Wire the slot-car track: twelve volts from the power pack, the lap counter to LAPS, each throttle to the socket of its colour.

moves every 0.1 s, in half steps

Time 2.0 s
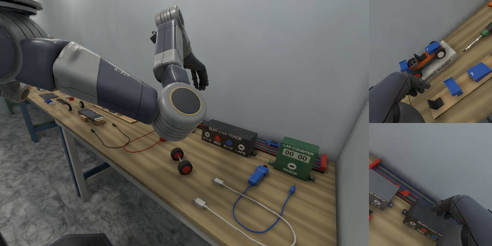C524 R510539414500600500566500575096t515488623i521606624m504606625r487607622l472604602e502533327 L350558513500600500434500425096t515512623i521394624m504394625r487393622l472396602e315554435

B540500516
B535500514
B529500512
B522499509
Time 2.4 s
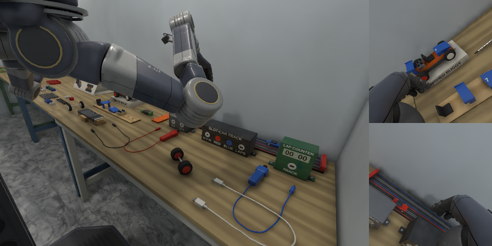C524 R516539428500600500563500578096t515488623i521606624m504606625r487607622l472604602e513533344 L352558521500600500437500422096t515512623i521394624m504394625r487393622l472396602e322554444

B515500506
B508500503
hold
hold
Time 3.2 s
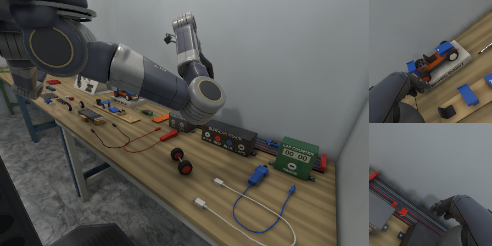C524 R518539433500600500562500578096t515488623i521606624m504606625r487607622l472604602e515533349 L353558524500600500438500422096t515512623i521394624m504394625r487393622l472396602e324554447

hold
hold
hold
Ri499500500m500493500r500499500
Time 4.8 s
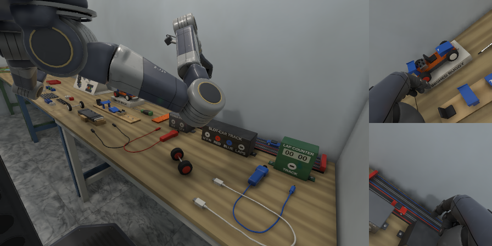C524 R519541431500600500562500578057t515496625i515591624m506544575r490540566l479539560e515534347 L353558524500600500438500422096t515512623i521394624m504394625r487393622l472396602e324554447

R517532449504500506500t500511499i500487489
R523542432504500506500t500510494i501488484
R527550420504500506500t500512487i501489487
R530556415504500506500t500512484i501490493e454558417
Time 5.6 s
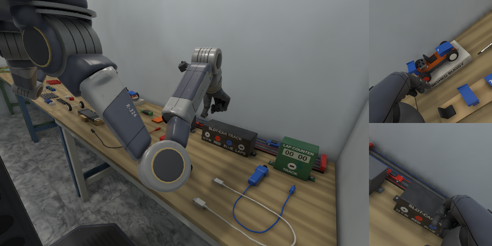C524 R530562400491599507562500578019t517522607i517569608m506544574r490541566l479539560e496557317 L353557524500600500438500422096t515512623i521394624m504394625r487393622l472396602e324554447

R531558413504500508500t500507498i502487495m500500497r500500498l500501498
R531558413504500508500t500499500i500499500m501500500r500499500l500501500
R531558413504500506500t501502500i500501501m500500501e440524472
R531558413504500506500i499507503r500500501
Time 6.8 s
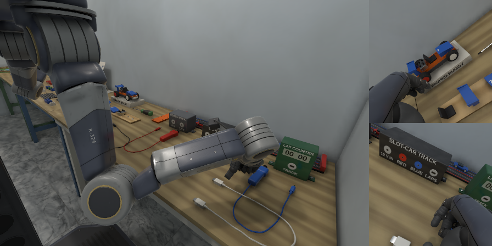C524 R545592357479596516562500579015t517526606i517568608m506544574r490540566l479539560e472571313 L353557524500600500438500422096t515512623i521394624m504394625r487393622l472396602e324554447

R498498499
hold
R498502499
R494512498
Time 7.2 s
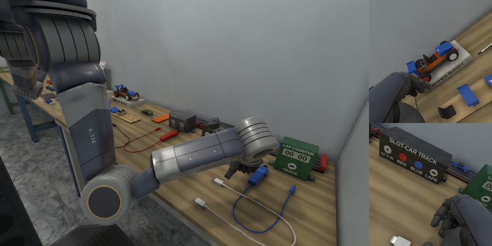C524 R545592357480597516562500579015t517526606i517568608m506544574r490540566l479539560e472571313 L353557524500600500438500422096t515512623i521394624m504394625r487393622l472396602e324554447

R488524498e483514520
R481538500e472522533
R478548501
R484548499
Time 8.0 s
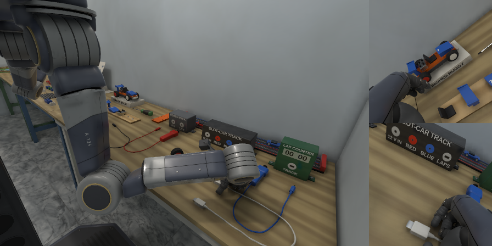C524 R541608357480597516562500578015t517526606i517568608m506544574r490540566l479539560e463577322 L353557524500600500438500422096t515512623i521394624m504394625r487393622l472396602e324554447

R499502497
Rt500505500i500495500
hold
Ri500495500
Ri501495500
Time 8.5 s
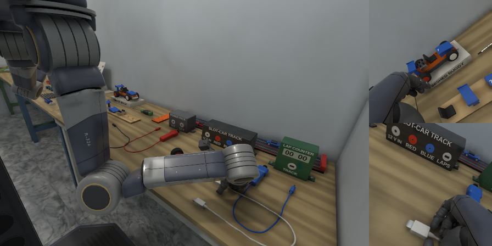C524 R541608357480597516562500578008t518530606i518563608m506544574r490540566l479539560e463577322 L353557524500600500438500422096t515512623i521394624m504394625r487393622l472396602e324554447

Ri501495500
Rt500502500i501495500
Rt500503500i500495500
Ri499500500
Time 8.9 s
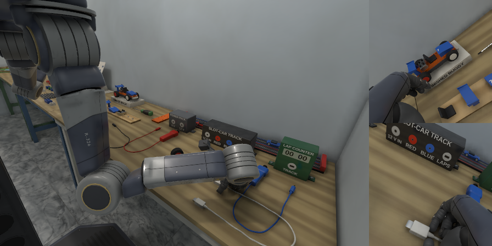C524 R541608357480597516562500578005t518531606i518559608m506544574r490540566l479539560e463577322 L353557524500600500438500422096t515512623i521394624m504394625r487393622l472396602e324554447

Rt500503499i500496498m500500499r500500499l500500499
Rt501507496i502493495m500500497r500500497l500500498
Rt501510495i502489494l501500497
Rm500500497r500500497
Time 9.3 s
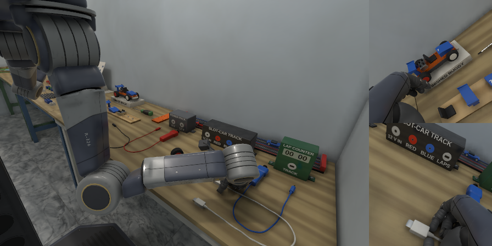C524 R541608357480597516562500578000t518535605i519556606m506544572r490540564l479539558e463577322 L353557524500600500438500422096t515512623i521394624m504394625r487393622l472396602e324554447

Rt501509496i502491496m500500497r500500497l501501497
Rt500504499i500496499m500500497r500500497
Rt500501500i500498500m500500497r500500497l500500498
Rt500502500m500500497r500500497l500500498
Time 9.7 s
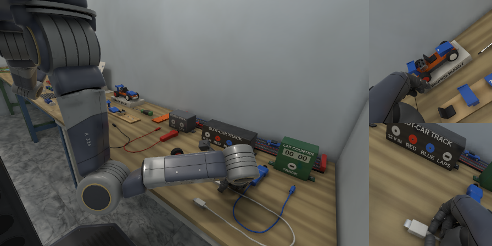C524 R541608357480597516562500578000t518537605i519553606m506544568r490540561l479540555e463577323 L353557524500600500438500422096t515512623i521394624m504394625r487393622l472396602e324554447

Rt500503499i500497499m500500497l500500498
Rm500500497r500501497l500501498
Rm500500497l500501498
Rm500501498
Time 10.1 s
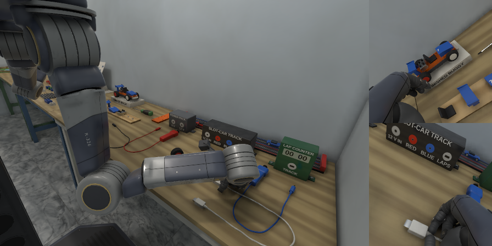C524 R541608357480597516562500578000t518537605i519553607m506544564r490541557l479540552e463577322 L353557524500600500438500422096t515512623i521394624m504394625r487393622l472396602e324554447

Rr499501499l500501499
Rm500501499
hold
R499492497r500502499
R499480497
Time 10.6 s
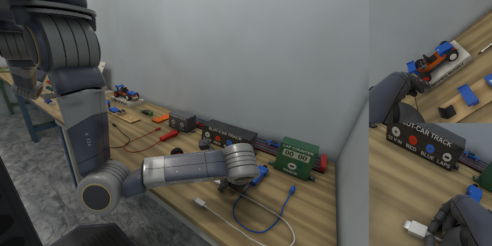C524 R541607357480597516562500579000t518537605i519553607m506545563r490542556l478541551e463577322 L353557524500600500438500422096t515512623i521394624m504394625r487393622l472396602e324554447

R501472496498504499500
R501468498498510499500
R499464497500518500500
R499462497500526500500
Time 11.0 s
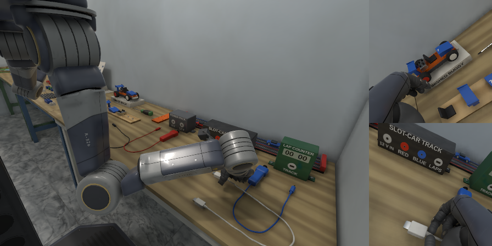C524 R541599357482597517570500572000t518537605i519553607m506545563r490543556l478541551e463577323 L353557524500600500438500422096t515512623i521394624m504394625r487393622l472396602e324554447

R503460497500532500500
R509460497498534499500
R518468497497534501500
R528476497499536502500i501496499l500501500
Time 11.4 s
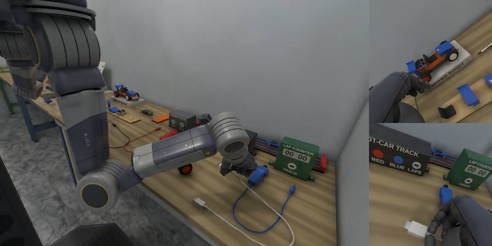C524 R544592357486597520585502552000t518537605i519553607m506545563r490543556l478541551e462577324 L353557524500600500438500422096t515512623i521394624m504394625r487393622l472396602e324554447

R537486496500536500500
R540494494498536499500
R542500495498536499500t500504498
R542502495498536499500
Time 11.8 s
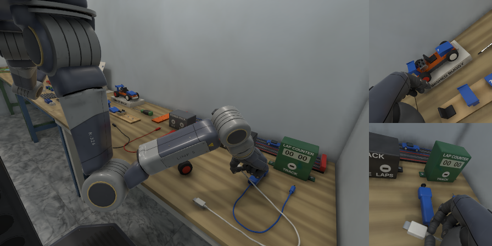C524 R553591356492597522596502527000t518537606i520553607m506545563r490543556l478542551e465577325 L353557524500600500438500422096t515512623i521394624m504394625r487393622l472396602e324554447

R542502495500536500500e519494494
R540502494499536502500
R540502494497536501500
R541502497498536499500
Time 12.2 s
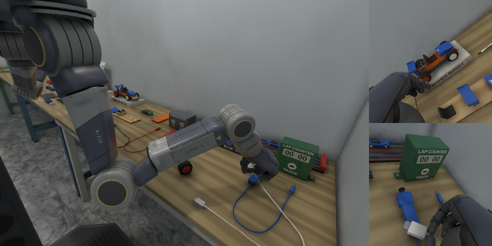C524 R562591355497597523600503500000t517537606i520553607m506545563r490543556l478542551e469575324 L353557524500600500438500422096t515512623i521394624m504394625r487393622l472396602e324554447

R541502497500536500500
R539502496500536500500
R540504494499536502500
R540506494499534502500
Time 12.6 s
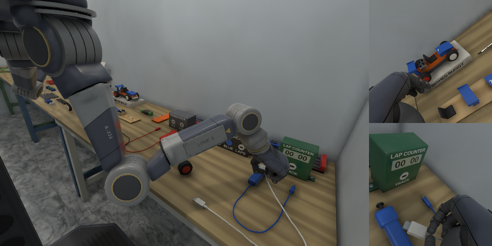C524 R572592354502597523596505473000t517537606i520553607m506545563r490543556l478542551e476573325 L353557524500600500438500422096t515512623i521394624m504394625r487393622l472396602e324554447

R539508496499534502500
R539510496500536500500
R539512496500536500500
R537516497499536502500
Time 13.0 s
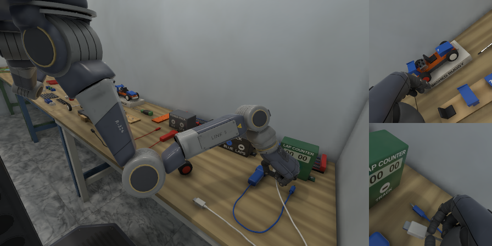C524 R581595354507597521586505449000t517537606i520553607m506545563r490543556l478542551e484570328 L353557524500600500438500422096t515512623i521394624m504394625r487393622l472396602e324554447

R533516496499534502500t501505498i501495498
R528514497500530500500i500496498
R524512497500522500500
R518512496500514500500i500496498
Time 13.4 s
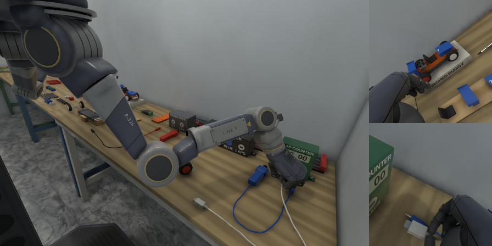C524 R587598354510598520574506433000t518537606i519553607m506545563r490543556l478542551e490566332 L353557524500600500438500422096t515512623i521394624m504394625r487393622l472396602e324554447

R511508497
hold
hold
R500498500
R506498506499500497500
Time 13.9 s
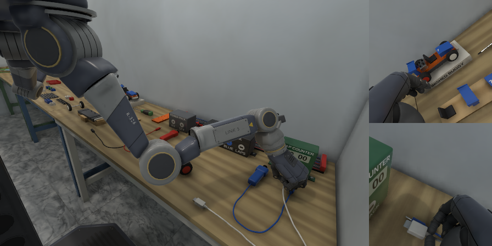C524 R588599354510598520573506432000t518537606i519553608m506545563r490543556l478542551e491565332 L353557524500600500438500422096t515512623i521394624m504394625r487393622l472396602e324554447

R516498516497498497500e515488501
R523498527497494497500
R529496533497492495500
R525496532497492495500
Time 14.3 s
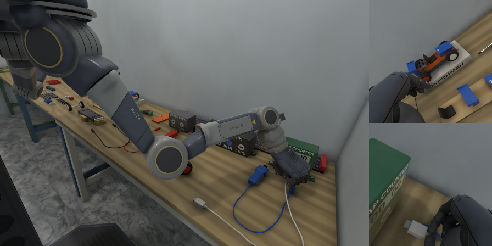C524 R593599359512598518575503434000t518537606i519553608m506545563r490543556l478542551e496562334 L353557524500600500438500422096t515512623i521394624m504394625r487393622l472396602e324554447

R521496524499494496500
R515498518
R510498514
R506500508
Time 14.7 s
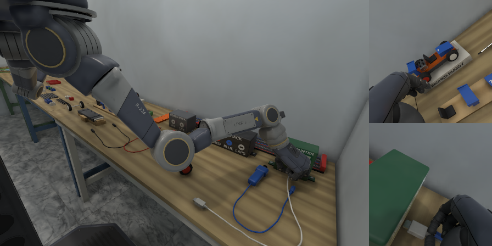C524 R597599364513598518577501436000t518537606i519553608m506545563r490543556l478542551e499559337 L353557524500600500438500422096t515512623i521394624m504394625r487393622l472396602e324554447

R504498506
R504498506501508498500
R504496508501512498500t501506497i501495497
R502496507500508500500t501507497i501494497
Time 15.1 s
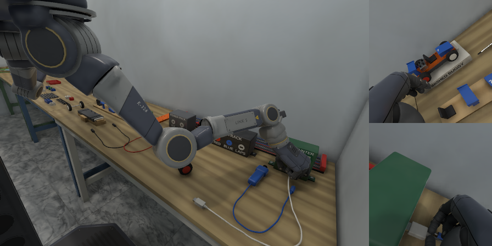C524 R598599364515597517574501433000t517537606i519553608m506545563r490543556l478542551e500558338 L353557524500600500438500422096t515512623i521394624m504394625r487393622l472396602e324554447

R503498505500504500500t502508496i502493496
Rt502509495i501492495
Rt502510495i501491495
Rt503512494i501490494
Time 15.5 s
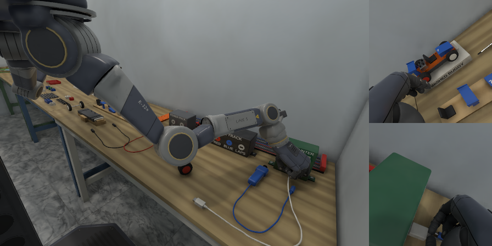C524 R598599365515598517573501431000t516537606i519553608m506545563r490543556l478542551e500558339 L353557524500600500438500422096t515512623i521394624m504394625r487393622l472396602e324554447

R503496505500502500500
R504496508500504500500i501489494
R504496508501506498500
R505496510501506498500
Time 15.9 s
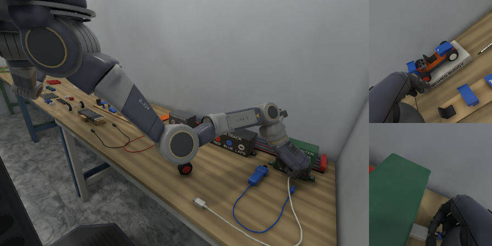C524 R598599365515598516570501429000t515537606i519553608m506545563r490543556l478542551e501557340 L353557524500600500438500422096t515512623i521394624m504394625r487393622l472396602e324554447

R504496512500506500500
R506496515500506500500
R508496515501506498500
R509494518501506498500
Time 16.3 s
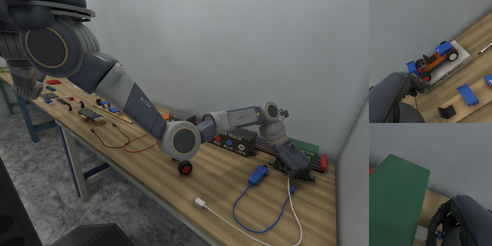C524 R598599365516598515566501425000t515537607i520553608m506545563r490543556l478542551e502556342 L353557524500600500438500422096t515512623i521394624m504394625r487393622l472396602e324554447

R510494520501506498500
R509494522501506498500
hold
R510492520
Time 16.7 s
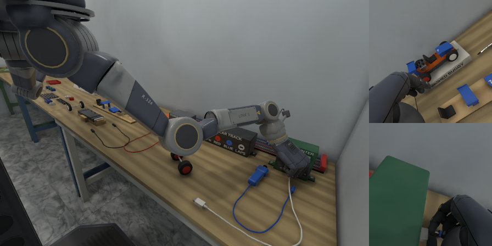C524 R599599365516598514562501422000t514538606i519553608m506545563r490543556l478542551e504554344 L353557524500600500438500422096t515512623i521394624m504394625r487393622l472396602e324554447

hold
hold
R507494517501500498500
R506494519501502498500
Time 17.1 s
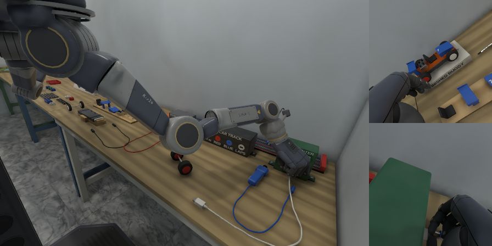C524 R599598366517598514562500421000t514538607i519553609m506545563r490543556l478542551e504554344 L353557524500600500438500422096t515512623i521394624m504394625r487393622l472396602e324554447

R508494522501504498500
R510494520503504499500
R510494520
hold
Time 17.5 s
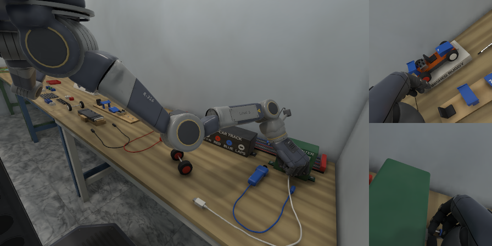C524 R599598366517598513559501419000t514538607i519553608m506545563r490543556l478542551e505552345 L353557524500600500438500422096t515512623i521394624m504394625r487393622l472396602e324554447

hold
R507496511501486496500
R503496503501476496500
R499498497501474498500
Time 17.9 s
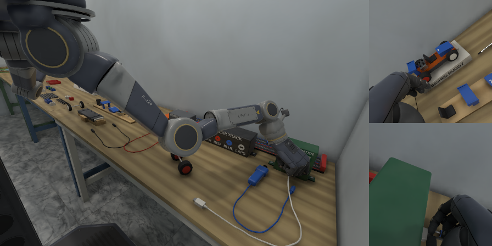C524 R599598366517597515565501424000t515537607i519553608m506545563r490543556l478542551e503555343 L353557524500600500438500422096t515512623i521394624m504394625r487393622l472396602e324554447

R496498494500476500500
R496498494
R495498496500494500500
Rt503511494
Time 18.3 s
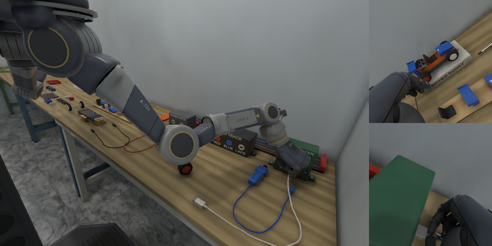C524 R599598366515597517573501432000t516537607i520553608m506545563r490543556l478542551e501557340 L353557524500600500438500421096t515512623i521394624m504394625r487393622l472396602e323554447

Rt503512493
R497498497i502489493
R498498499t502508495i501494495m500500503r500499502l501499501
R500496500t501501498i499503498m500499506r500499504l501498505
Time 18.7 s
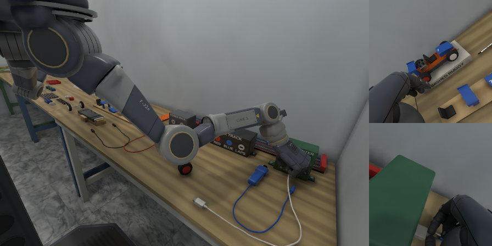C524 R599598366515598517573501432000t516537607i519553608m506545564r490542557l478542552e501557340 L353557524500600500438500422096t515512623i521394624m504394625r487393622l472396602e323554447

Rt501495501i499509500m500499511r500497507
Rt501494501i498510500m500498506r500498508
Rt501494500m500499504r500499505
Rt501497499i500503500m500500502r500500502l500500502
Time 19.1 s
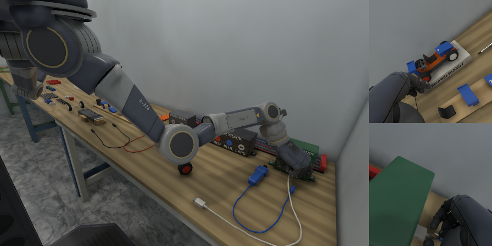C524 R599598366515597517573500432006t518532607i518563608m507543572r490540565l479540556e501557340 L353557524500600500438500422096t515512623i521394624m504394625r487393622l472396602e323554447

Rt500500499r500500502
Ri500499500r500500501
R499496497t499495500i499504500l500500501
R496482494i499505500
R491468491l500500501
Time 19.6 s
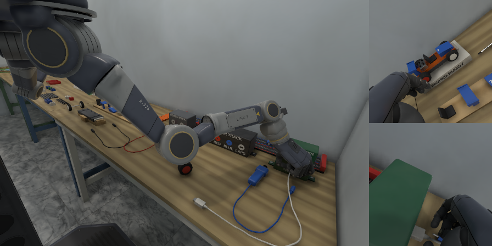C524 R598596365515597517573500432013t517527606i517567608m507543574r490540566l478540558e501557340 L353557524500600500438500422096t515512623i521394624m504394625r487393622l472396602e323554447

R482460485500490500500t500498500
R473460480500478500500e480516464
R460474476500470500500l501499501
R448490472500464500500
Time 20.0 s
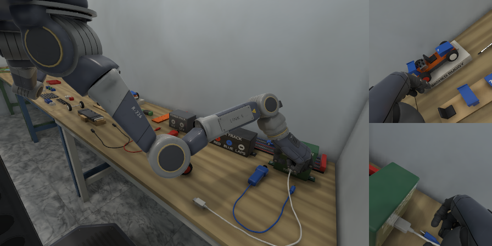C524 R593589362513597518582500443014t517526606i517568608m507543574r490540566l478540559e496561333 L353557524500600500438500422096t515512623i521394624m504394625r487393622l472396602e324554447

R444500473502462501500
R445500475502462501500
R445502475502462501500
R444502473500462500500
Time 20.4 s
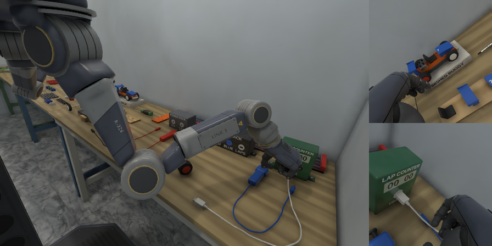C524 R580589357507597522595500468015t517526606i517568608m507543574r490540566l479539560e484569326 L353557524500600500438500422096t515512623i521394624m504394625r487393622l472396602e324554447

R444502473500462500500
R446502473502462501500
R446502473502462501500
R446502473502462501500e461512483
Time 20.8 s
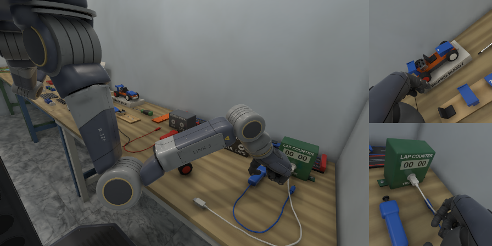C524 R567590351500597524600500500015t517526606i517568608m507543574r490540566l479539560e473574323 L353557524500600500438500422096t515512623i521394624m504394625r487393622l472396602e324554447

R446502473500462500500
R446502473500462500500
R445502475502462501500
R446502473501462503500
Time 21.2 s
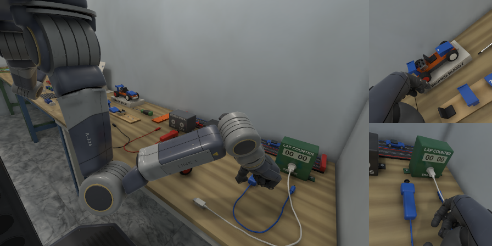C524 R554590346494597524596500528015t517526606i517568608m507543574r490540566l479539560e465576322 L353557524500600500438500422096t515512623i521394624m504394625r487393622l472396602e324554447

R446500473499462502500e485506508
R446502473499462502500e489506515
R445502475502460501500e492504512
R445502475502462501500
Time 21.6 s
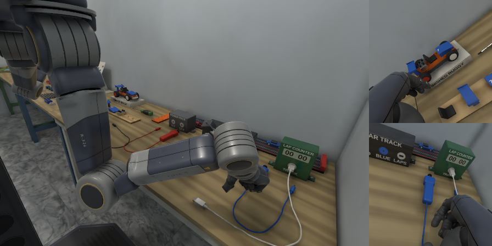C524 R542590340487597521584499554015t517526606i517568608m507543574r490540566l479539560e462577324 L353557524500600500438500422096t515512623i521394624m504394625r487393622l472396602e324554447

R443502475501462503500
R446502473499462502500e501502503
R451502475499466502500
R458502482501470503500
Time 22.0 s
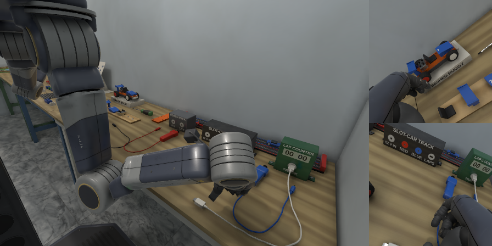C524 R532591336482597517569500572015t517526606i517568608m507543574r490540566l479539560e461578324 L353557524500600500438500422096t515512623i521394624m504394625r487393622l472396602e324554447

R468500483502478501500
R479500489500484500500
R489500494
hold
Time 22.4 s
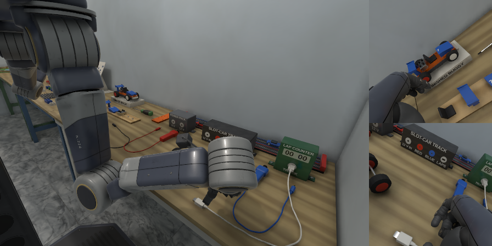C524 R527591333480597515559500580015t517526606i517568608m507543574r490540566l479539560e461578324 L353557524500600500438500422096t515512623i521394624m504394625r487393622l472396602e324554447

hold
R496512501
R492526504499502502500
R488542504502504501500
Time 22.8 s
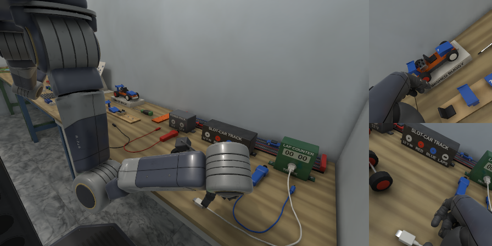C524 R526594334479597515560501580015t517526606i517568608m507543574r490540566l479539560e460578325 L353557524500600500438500422096t515512623i521394624m504394625r487393622l472396602e324554447

R485552506502504501500e473510535
R488550504500504500500
R492544504
R496536499500502500500
